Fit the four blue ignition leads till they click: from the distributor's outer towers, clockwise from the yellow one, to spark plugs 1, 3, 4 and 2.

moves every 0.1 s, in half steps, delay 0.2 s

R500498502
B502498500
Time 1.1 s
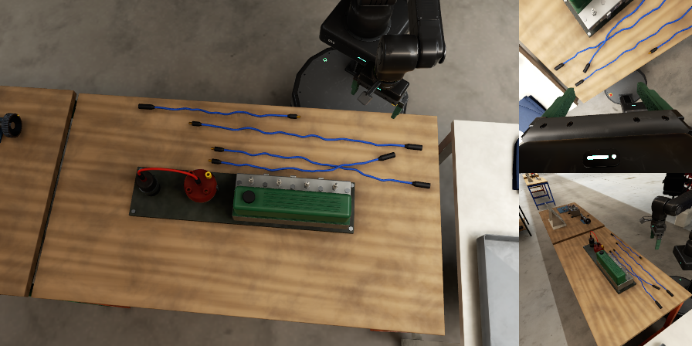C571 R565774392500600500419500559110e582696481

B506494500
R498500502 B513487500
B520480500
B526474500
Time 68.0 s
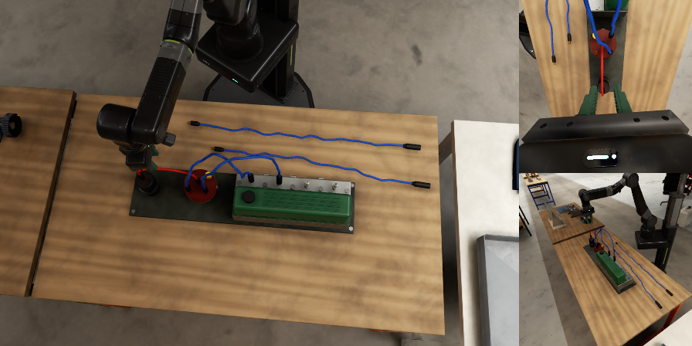C571 R420776360505600499487500401028e458704444

R520492615507524521500
R536510619509500521500
R542522616509486521500
R547534611509480525500
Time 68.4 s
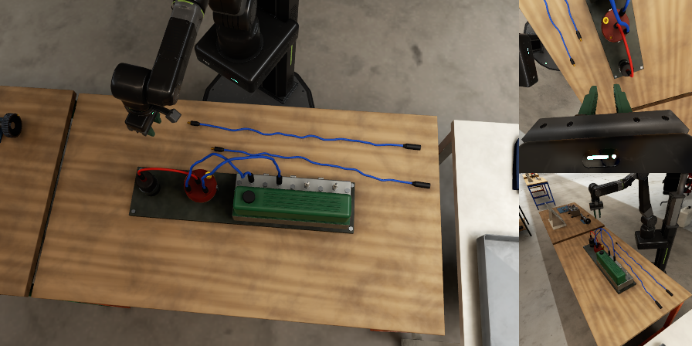C571 R422773380493600502464500407028e463697459

R551546597509480527500
R553570561508484529500
R552590522508488531500
R551602494508492533500
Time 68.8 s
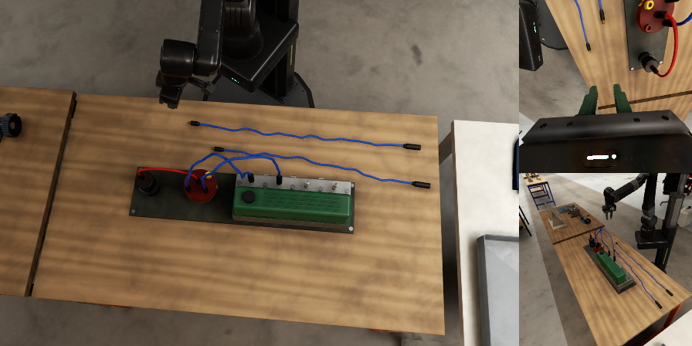C571 R433782402473596506477500403028e470693480

R551604480506494531500
R549606476506494531500
R549606476504494531500
R549604476504494531500
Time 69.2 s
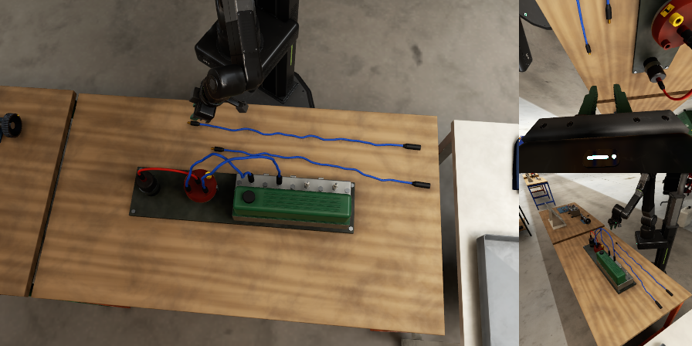C571 R444803401450586509483500402028e474694469

R547604478504494531500
R536606482504496533500
R526604487504496533500
R511590493503498527500
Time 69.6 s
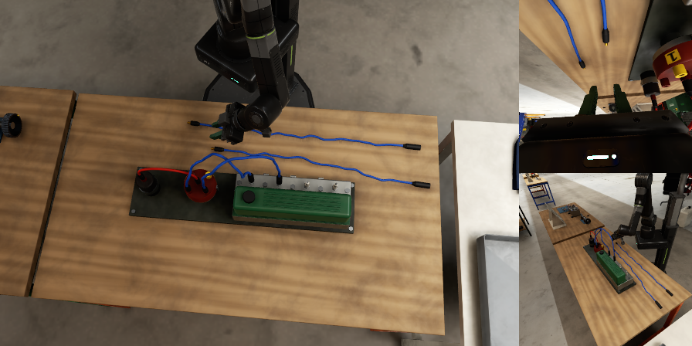C571 R454826395431571510487500401028e487705442

R502568500502500520500
R498536502
hold
hold
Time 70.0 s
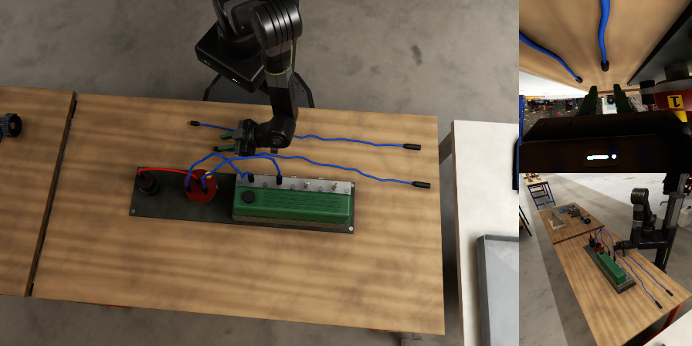C571 R456843394418556510488500401028e501724420

R498498502500500500500
R498502502
R494516503
R487532504500502500500
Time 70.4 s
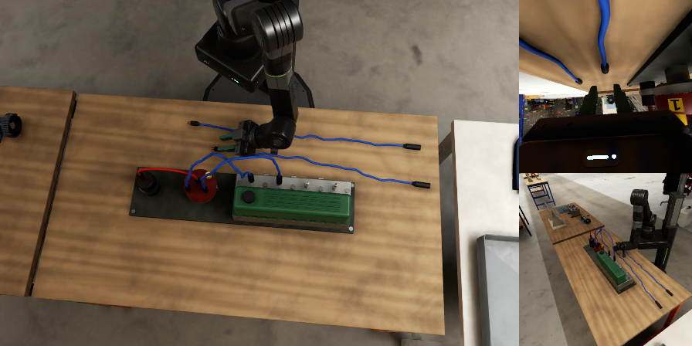C571 R456844394418557510488500401028e502725419

R485536504
R488532503500502500500
R487526504
R488524503
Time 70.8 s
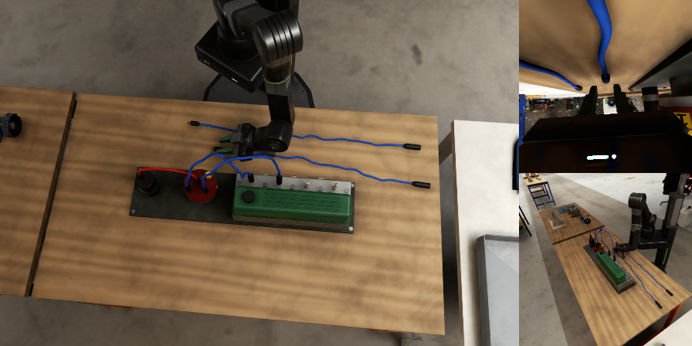C571 R454850394418556511487500401028e502729415

R492516503
hold
hold
hold
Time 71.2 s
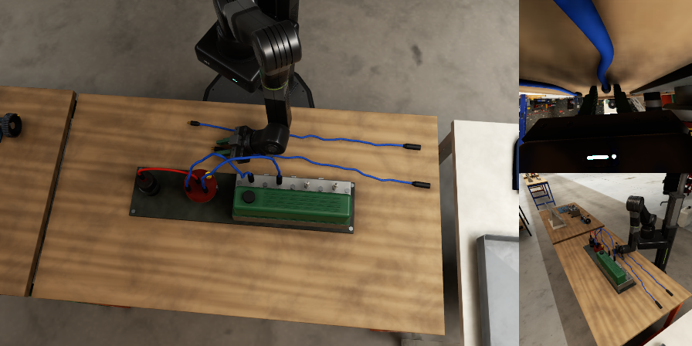C571 R452855394418556512486500401028e501734411

R500498502500500500472
hold
hold
hold
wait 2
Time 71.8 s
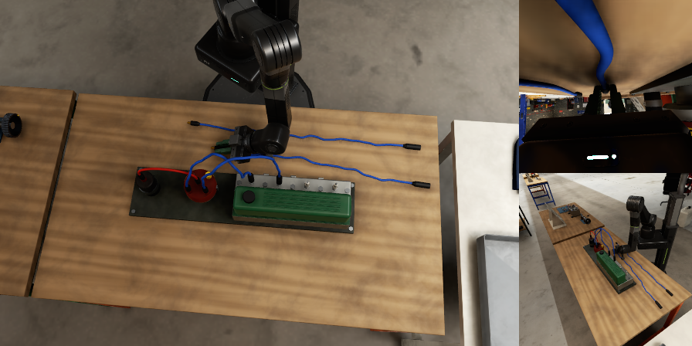C571 R452854395418556512486500401014e501734411

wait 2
R498466504499500492500
R493436509496504483500
R474422531493514473500
R455428551492524465500
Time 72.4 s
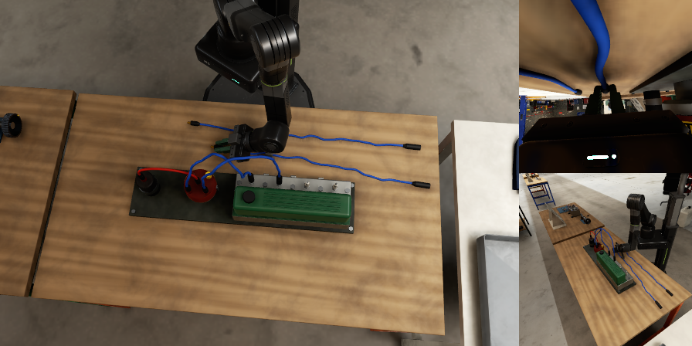C571 R452848395422561512485500401014e498726417

R440434565489532460500
R433440572487536458500
R432442574485538460500
R432440574483538462500
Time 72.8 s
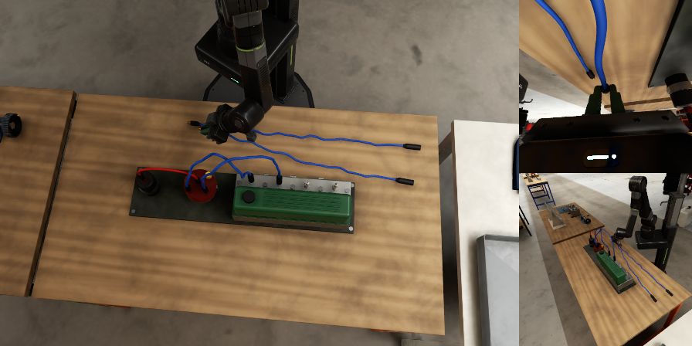C571 R442835406442579520468499405014e484710432

R433438570479538461500
R436440563474538463500
R454452531472538464500
R475464491470538466500
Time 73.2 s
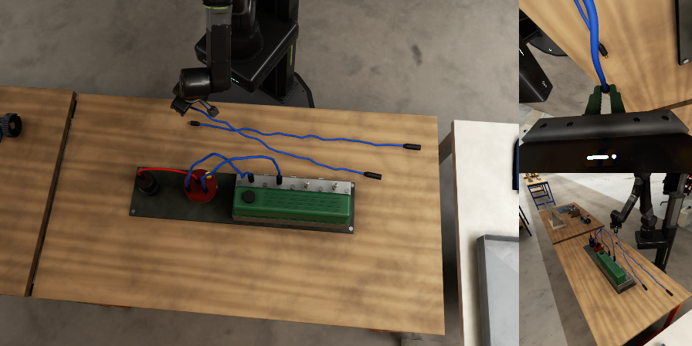C571 R427823421474595518442500418014e467697460

R501478444468540468500
R521490412465540470500
R531496395461538473500
R532494391459538475500
